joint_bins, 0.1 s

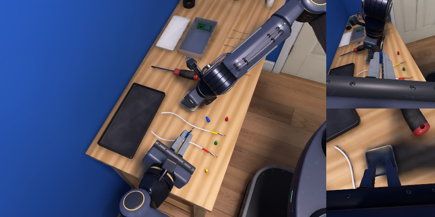R joints 17 55 52 95 -90 71 -90, 569 -119 46, 40 -16 -90, -38 -92 -1, 20. L joints 31 38 35 86 33 69 52, 506 90 207, -5 -95 -31, -93 16 -34, 5. Torso joints 431. Camera 391 322 811, 29 -41 -86, -90 -42 -11

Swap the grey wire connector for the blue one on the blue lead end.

128 127 132 125 140 133 132 53 128 128 128 128 128 128 128 0 128
